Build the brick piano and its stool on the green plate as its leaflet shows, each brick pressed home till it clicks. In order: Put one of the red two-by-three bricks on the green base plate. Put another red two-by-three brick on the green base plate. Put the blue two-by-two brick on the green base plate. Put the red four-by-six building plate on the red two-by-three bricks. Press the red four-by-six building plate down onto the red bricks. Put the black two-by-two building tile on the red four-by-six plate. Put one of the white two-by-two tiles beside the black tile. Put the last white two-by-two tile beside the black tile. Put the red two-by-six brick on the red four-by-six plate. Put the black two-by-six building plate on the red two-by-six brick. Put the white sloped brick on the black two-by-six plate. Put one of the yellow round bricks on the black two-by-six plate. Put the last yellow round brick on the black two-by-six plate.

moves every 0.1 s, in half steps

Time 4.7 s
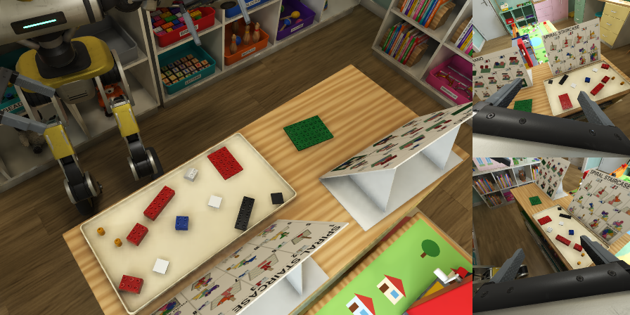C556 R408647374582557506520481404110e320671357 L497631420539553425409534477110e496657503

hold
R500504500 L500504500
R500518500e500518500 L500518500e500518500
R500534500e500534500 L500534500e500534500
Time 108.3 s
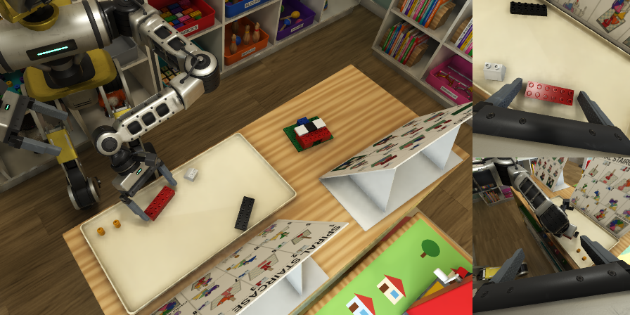C556 R408667374582557506520481404110e320691357 L459718357549582471450500413109e484662421

L502524499
L500514500
hold
hold
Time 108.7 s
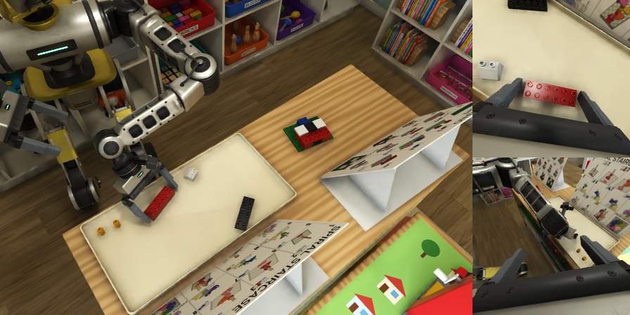C556 R408667374582557506520481404110e320691357 L459720357550582471450500413109e484664421

L500500500500500500490
hold
hold
hold
L500498500500500500460
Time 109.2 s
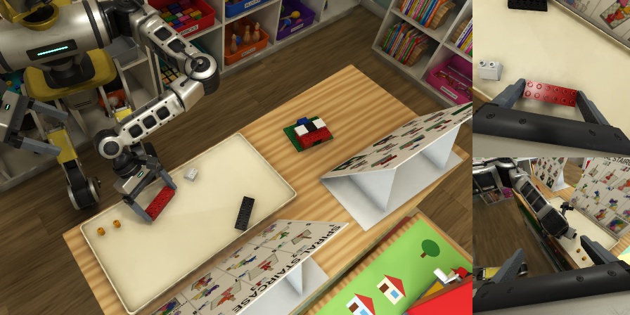C556 R408667374582557506520481404110e320691357 L459720357550582471450500413099e484664421

L500498500500500500460
L500500500500500500490
L500500500500500500490
L500500500500500500490
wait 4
L500490500
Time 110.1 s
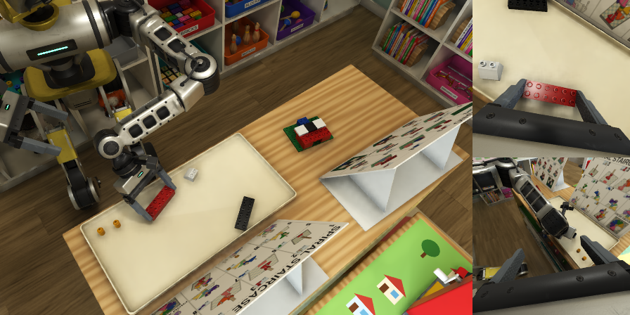C556 R408667374582557506520481404110e320691357 L459720357550582471450500413094e484664421

L500480500
L500470500
L503464503500502500500
L516460510500504500500
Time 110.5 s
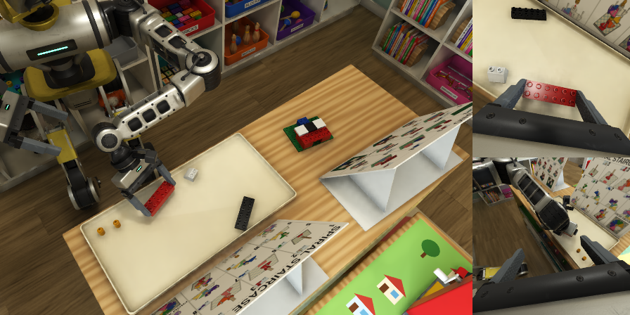C556 R408667374582557506520481404110e320691357 L459713358549582471449500414094e485661422

L534458522500506500500
L558464535500510500500e548472562
L575470545500514500500
L583476552500514500500
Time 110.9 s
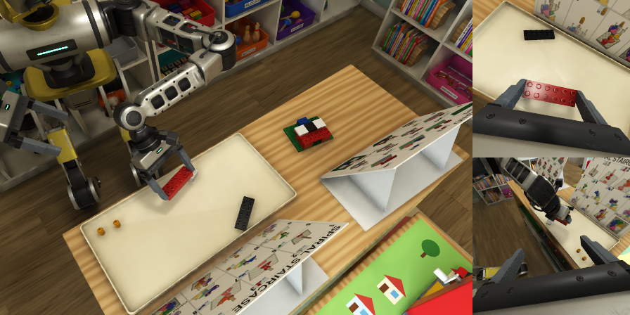C556 R408667374582557506520481404110e320691357 L473705366546582466442499419094e494655435

L586480555500512500500
L588484554500512500500
L588486554500512500500
L588488554502512499500
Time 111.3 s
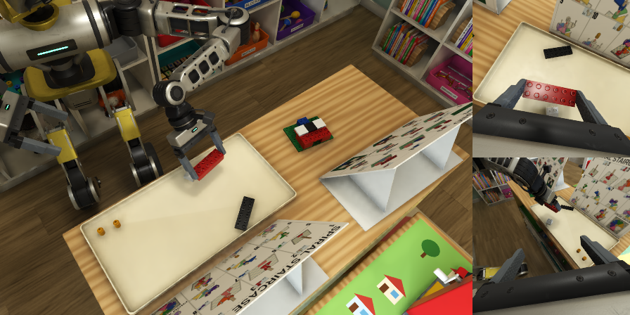C556 R408667374582557506520481404110e320691357 L492702379543582462434499425094e504655460

L588490554502512499500
L588492554500514500500
L588494554499514498500
L588494554499512498500
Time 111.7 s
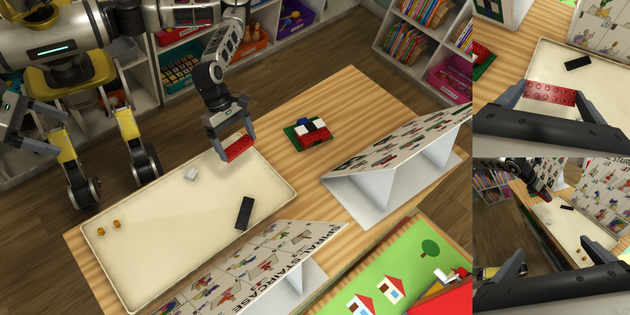C556 R408667374582557506520481404110e320691357 L512700391539582458427500432094e504657483

L588494554500512500500
L589496556500514500500
L589498556500514500500
L588500554500512500500
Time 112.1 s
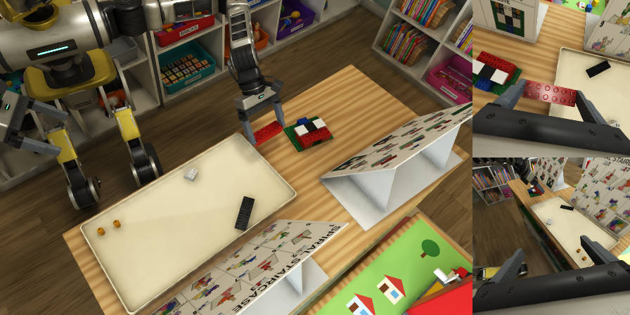C556 R408667374582557506520481404110e320691357 L532699403534582454420499440094e500659499

L588502554502512499500
L589502556501514497500
L586504555499514498500
L583508552500512500500
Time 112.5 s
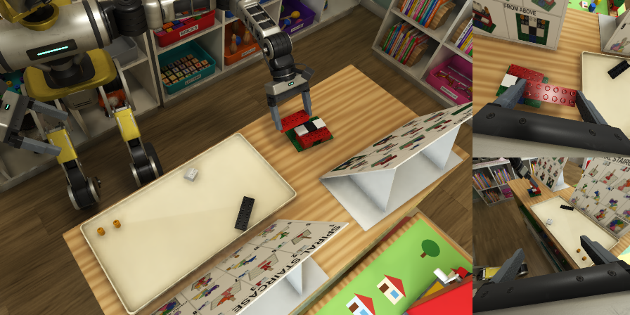C556 R408667374582557506520481404110e320691357 L551700416529582450415499448094e498659505

L577510549502512499500
L565516541501512497500
L546522530499510498500
L524526515500506500500
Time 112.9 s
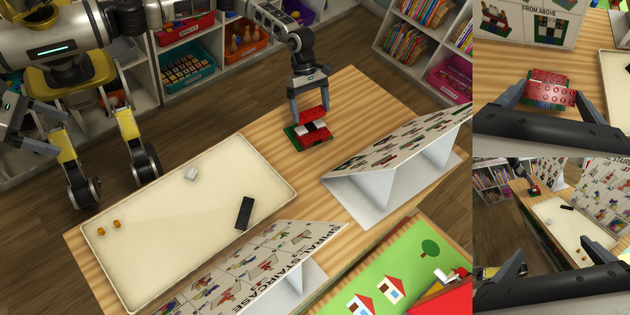C556 R408667374582557506520481404110e320691357 L563703423526582448411499455094e498659504

L509526505
L500520500
L499510498
L500504500
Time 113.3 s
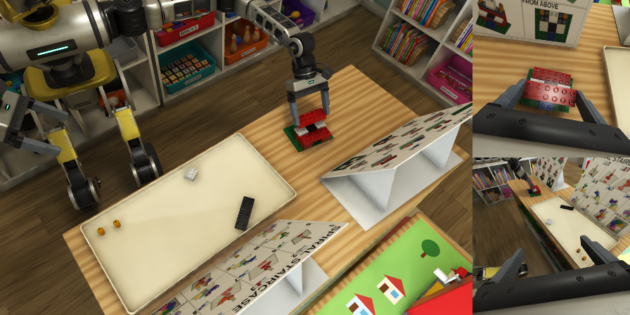C556 R408667374582557506520481404110e320691357 L564708424525582448411500455094e499659503

hold
hold
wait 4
L508504479
L519510459502500499500
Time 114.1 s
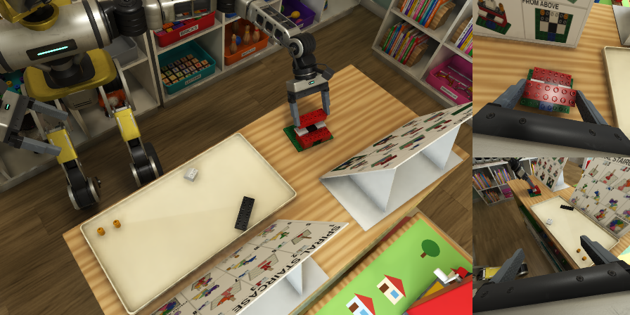C556 R408667374582557506520481404110e320691357 L565708422525582448411499455094e499660501

L522514453
L521514460
L512512477
L503510492
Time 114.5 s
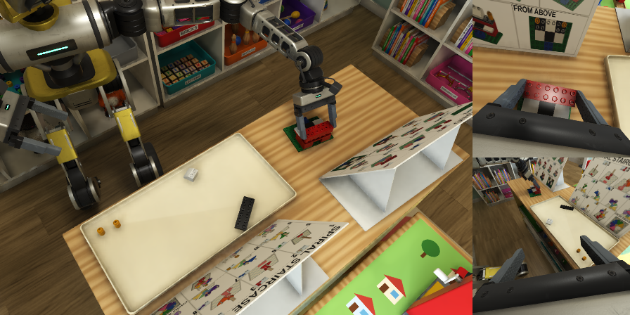C556 R408667374582557506520481404110e320691357 L569711414525582449410500455094e502661492

L501508502
L501506502
L501506502
L501504502
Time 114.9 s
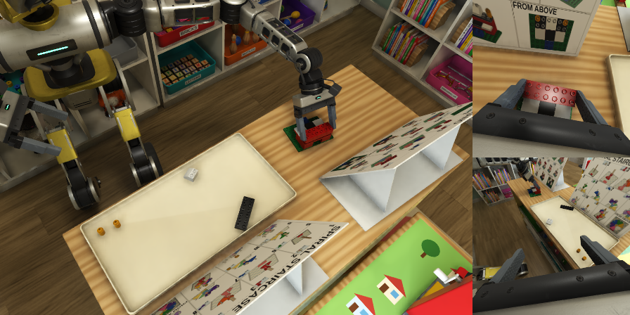C556 R408667374582557506520481404110e320691357 L569712414526582449411500455094e502661492

L498504501
hold
L497504499
L499504498
L499508498
L500508500
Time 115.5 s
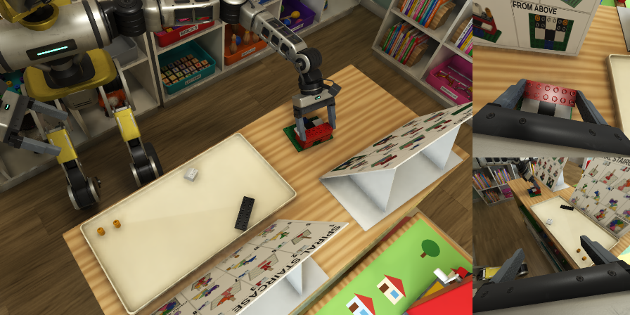C556 R408667374582557506520481404110e320691357 L569713414526582448411500455094e502661492

L500506500
L500504500
L500502500
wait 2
L500502500500502500511
hold
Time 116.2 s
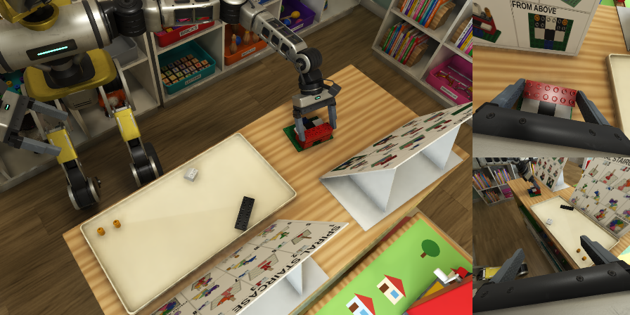C556 R408667374582557506520481404110e320691357 L569713414525582448410500456105e502661492

hold
hold
L500490500
L500472500
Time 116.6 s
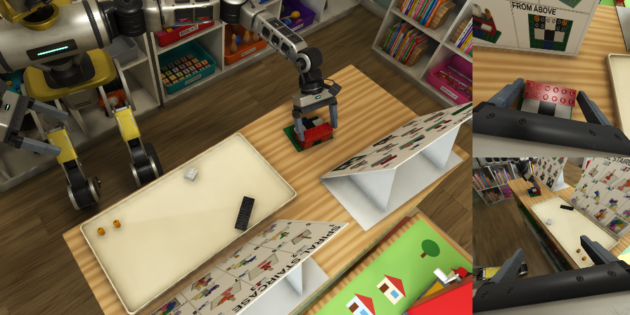C556 R408667374582557506520481404110e320691357 L569712414525582448410500456105e502661492

L500468500
L498482501
L498496501500498500460
L500502500500498500460
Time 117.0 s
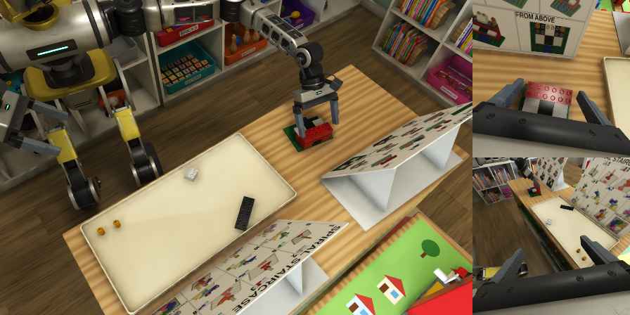C556 R408667374582557506520481404110e320691357 L568708414526582449411500455105e502660493

L500504500500500500460
L498506501
L498510501
L500514500500500500460
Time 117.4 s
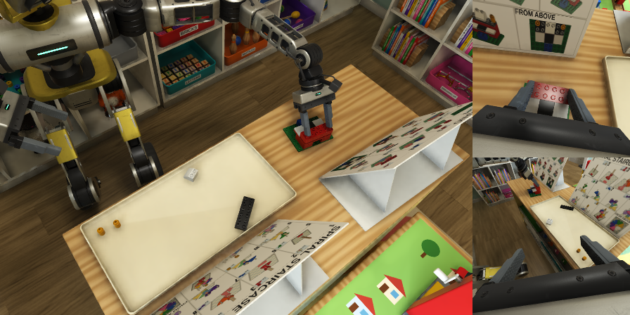C556 R408667374582557506520481404110e320691357 L568709414526582448411500455065e502660493

L500516500502500499477
L499522503505500498500
L498528505509502496500
L498534505509502496500
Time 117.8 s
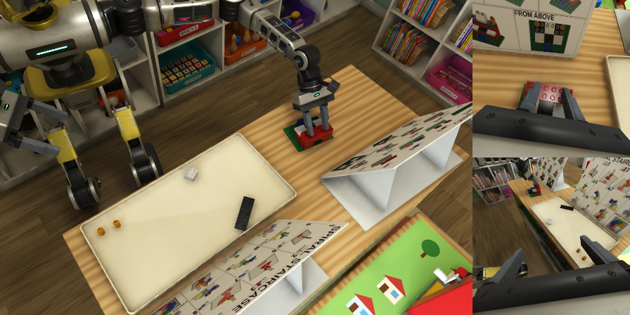C556 R408667374582557506520481404110e320691357 L568710414529581449411504455042e502660493

L499536507507500501500
L499538507504500509500
L499538507502500514500
L497538508503502516500
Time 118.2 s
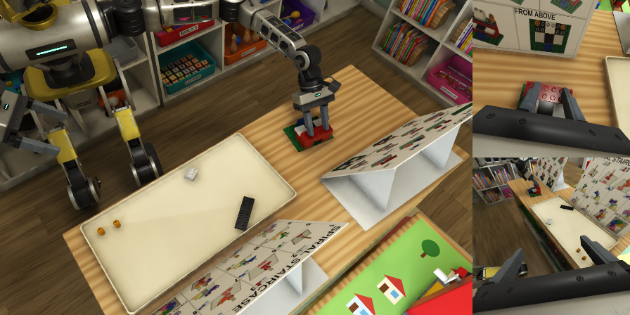C556 R408667374582557506520481404110e320691357 L568710414526581447411499455042e502661493

L498538505505502515500
L500538504507500510500
L499538503509500505500
L501538502509500500500
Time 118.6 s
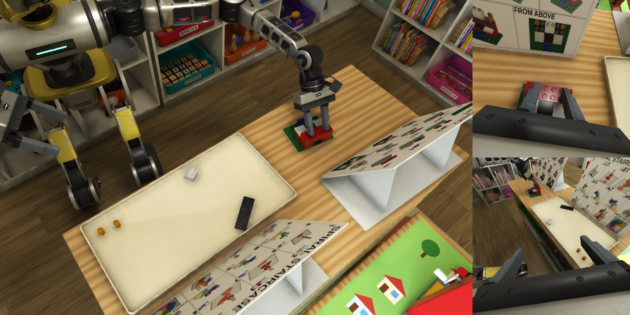C556 R407667374582557506520481404110e320691357 L568710414525581447410499455041e502661492

L500538500510500498500
L499536503512500497500
L499536503509502500500
L500538504506502508500
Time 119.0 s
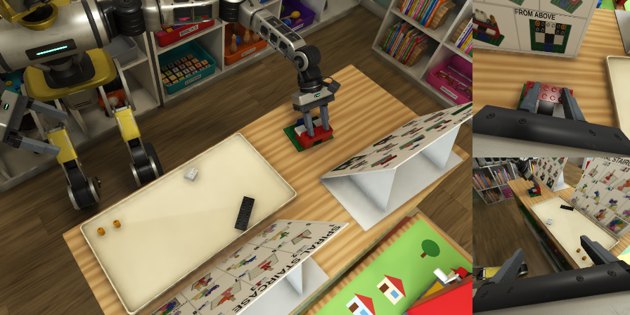C556 R408666374582557506520481404110e320691357 L568710414527581448411501455041e502661493

L500532504504502509500
L499520503504500505500
L499512503503500503500
L499506503
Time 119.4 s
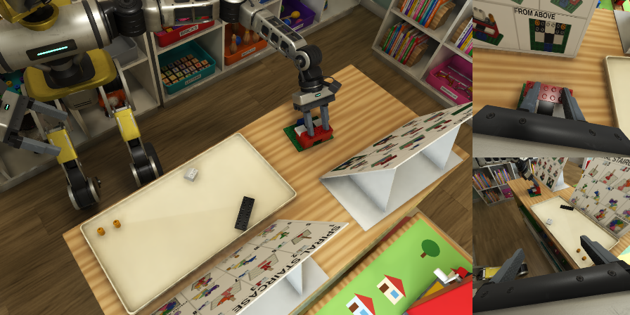C556 R408667374582557506520481404110e320691357 L568710414526581448411500455041e502661493

L499504503
hold
L500504500
L500504500500500500500
hold
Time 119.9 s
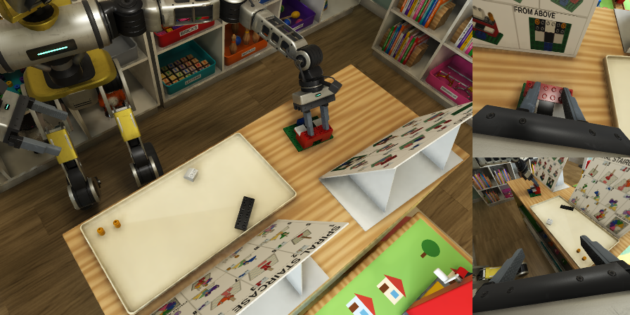C556 R408666374582557506520481404110e320691357 L568710414525582449410500455042e502661492

hold
hold
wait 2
Re500498500 Le499512498
hold
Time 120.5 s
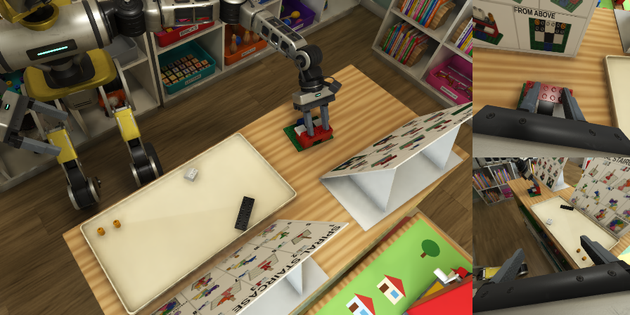C556 R408667374582557506520481404110e320691357 L568710414526582448410500456042e502662493

Le499514498
hold
Re503500501 Le499514498
hold
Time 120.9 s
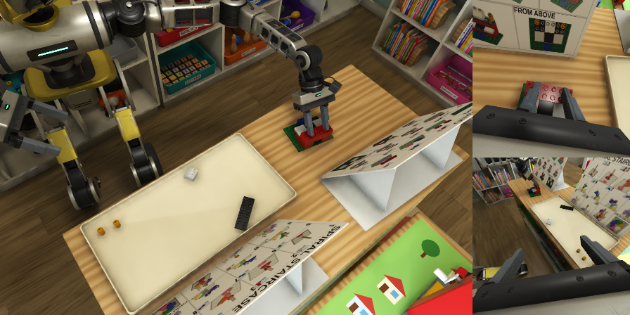C556 R408666374582557506520481404110e321691357 L568710414526582448410500455042e502664492

Le498516496
hold
Le498522496
hold
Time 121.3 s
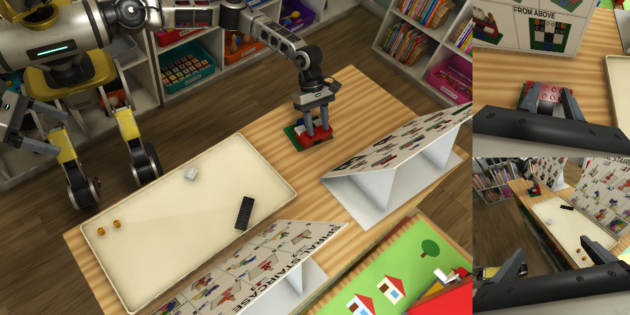C556 R408667374582557506520481404110e320691357 L568710414526582448410500455042e502668492

Le498520496
Le499528492
hold
Le499516494
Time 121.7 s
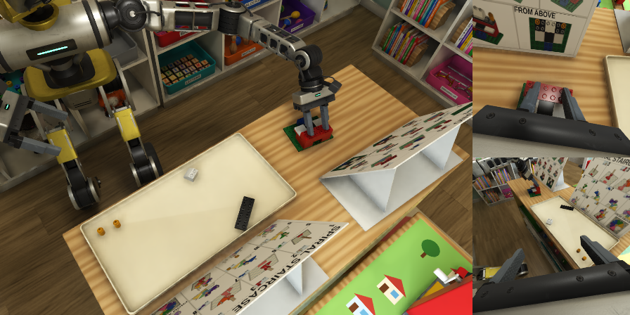C556 R408667374582557506520481404110e320691357 L568710414526582448411500455042e501672491

hold
hold
L502492499
L499480498500502500504
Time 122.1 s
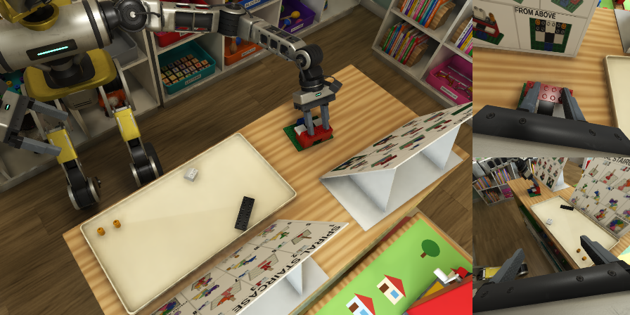C556 R408667374582557506520481404110e320691357 L568709414525582448410500456045e501673491

L491472489499508498500
L481474478497514499500
L467480462495518498500
L455482448495520498500
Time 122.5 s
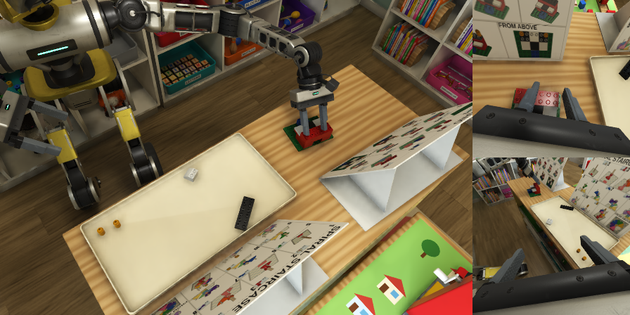C556 R408667374582557506520481404110e320691357 L563704408520580444406500466046e502673490

L444486435495522498500
L437492428493522499500
L433496425493522499500
L433496425493522499500
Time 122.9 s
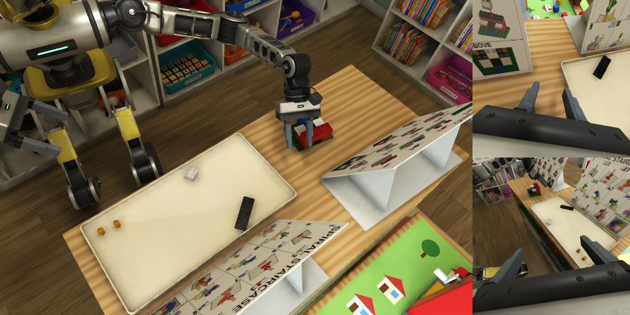C556 R408667374582557506520481404110e320691357 L549702392511577437402500482046e502676484

L433500425494522501500
L434502427494522501500
L432506428493524499500
L432508428493524499500
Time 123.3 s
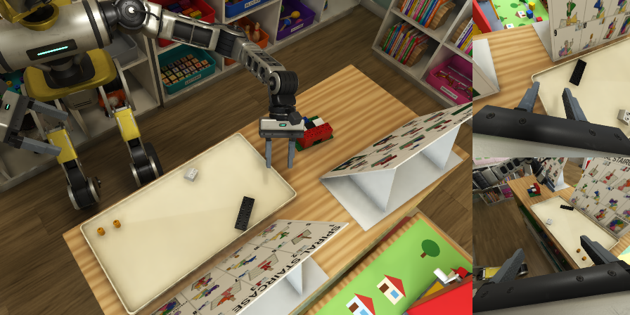C556 R408667374582557506520481404110e320691357 L534703376500574433400500500046e501681475

L433508425494522501500
L434512427494522501500
L436514432494522501500
L442520439495520502500
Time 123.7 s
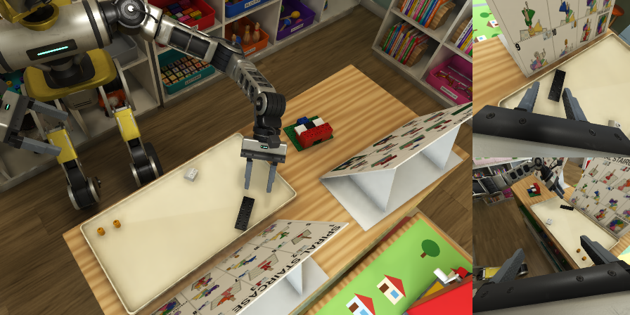C556 R408667374582557506520481404110e320691357 L520706360488571431401500517046e499686463

L454526451495518502500
L466530465494516501500
L483530481496510500500
L496528495
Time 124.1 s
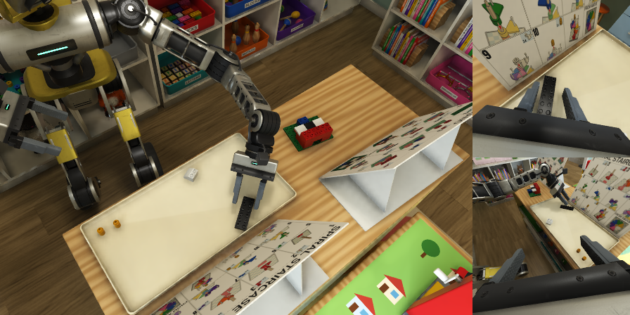C556 R408667374582557506520481404110e320691357 L513712353481569430404500526046e497689457

L500520500
L500510500
L500504500
hold
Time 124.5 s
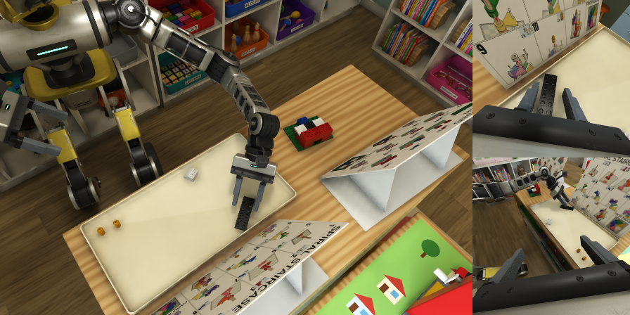C556 R408667374582557506520481404110e320691357 L513714353481569430404500526046e496690457

hold
hold
L500514496
L502528490500498500500
L500532491
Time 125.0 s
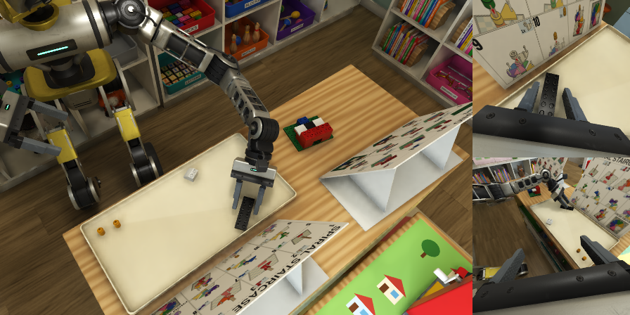C556 R408667374582557506520481404110e320691357 L514718352481569430403500525046e495691456

L498526496
L500516500
hold
hold
L500500500500500500490
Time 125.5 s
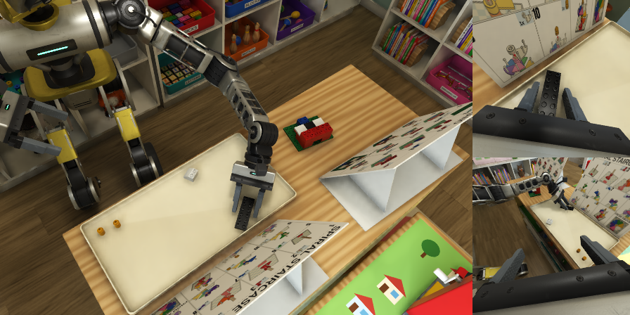C556 R408667374582557506520481404110e320691357 L514721352481569430403500525046e495693456

hold
hold
hold
L500498500500500500464
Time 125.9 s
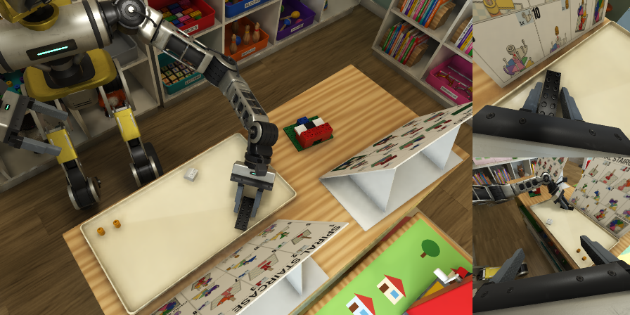C556 R408667374582557506520481404110e320691357 L514721352481569430403500525036e495693456

hold
hold
hold
L500490500
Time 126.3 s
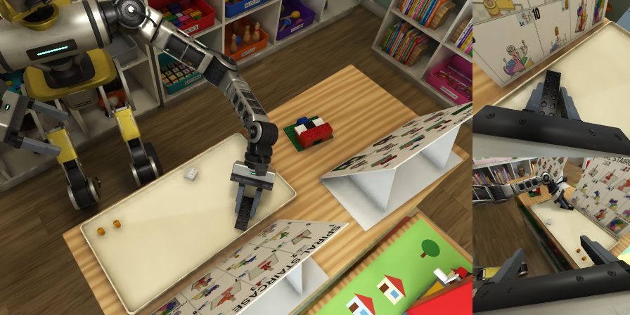C556 R408667374582557506520481404110e320691357 L514721352481569430403500525030e495693456

L500480500
L500470500
L500466500500498500500
L503468501500490500500
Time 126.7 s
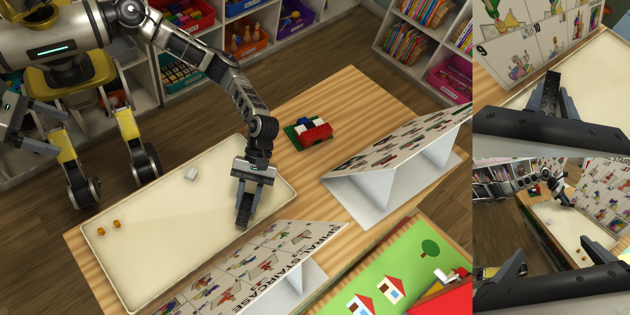C556 R408667374582557506520481404110e320691357 L514714352483569429403500524030e496690456

L506472504500480500500
L513472509500470500500
L518470516500466500500
L522472521498464501500
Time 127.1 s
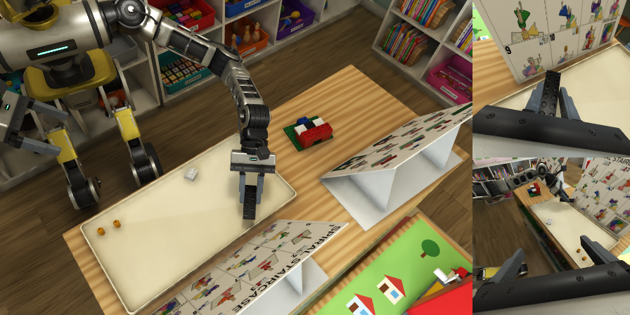C556 R408667374582557506520481404110e320691357 L517707354499569427400500501030e498689461

L526474523498464501500
L528478527500464500500
L529480531500464500500
L530482532501464502500
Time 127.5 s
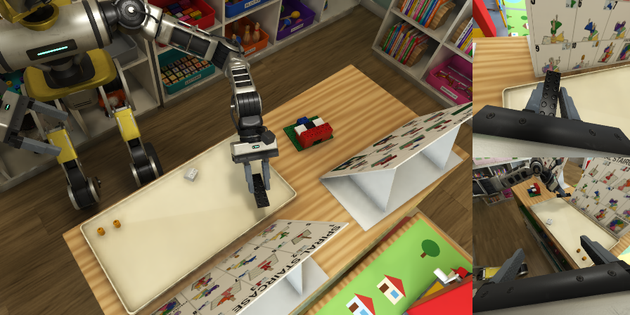C556 R408667374582557506520481404110e320691357 L523703361519568430404500473030e499687467

L529484531501464502500
L530486532500464500500
L528488533500464500500
L529490535502464499500
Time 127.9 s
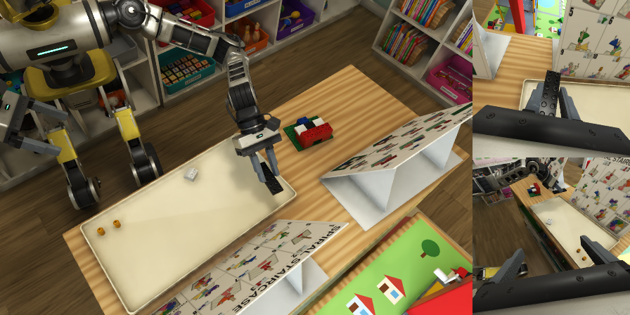C556 R408667374582557506520481404110e320691357 L530700368538568438415499448030e500685470

L529490535502464499500
L529490535500464500500
L530490537500464500500
L530492537500464500500
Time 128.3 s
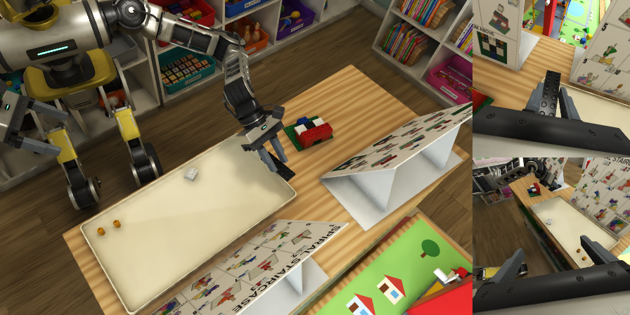C556 R408667374582557506520481404110e320691357 L535698375552569449430500429030e501684471

L530492537500464500500
L527494536500464500500
L527496536500464500500
L528496538501464502500
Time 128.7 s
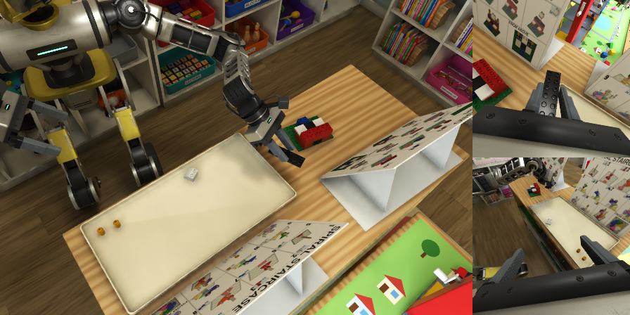C556 R408667374582557506520481404110e320691357 L543696385565569467455499411030e501684470

L528496538501462502500
L526496539500464500500
L524498539502464499500e504486494
L526498539502464499500e506478495
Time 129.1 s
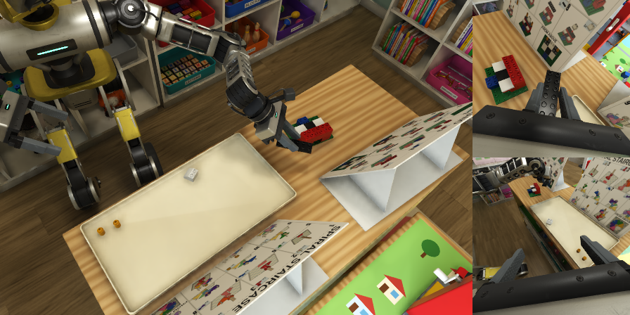C556 R408667374582557506520481404110e320691357 L548695393571569487482500402030e501683468

L526498539500464500500e506478495
L524500539500464500500e506480493
L524500539500464500500e505482491
L524504539500464500500e505480491
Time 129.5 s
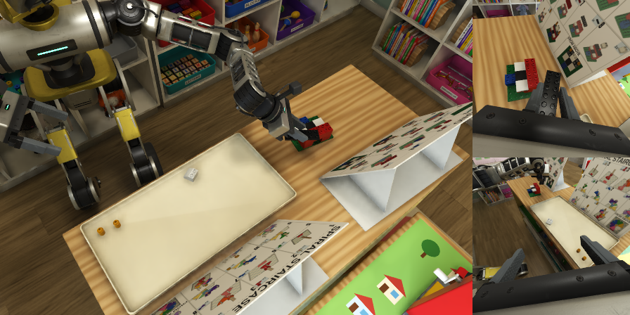C556 R408667374582557506520481404110e320691357 L554695402572569507510500400030e502678467

L524506539500464500500e504482489
L522506538500464500500e502486486
L517510534501464502500e501486482
L513514525500468500500e501486482
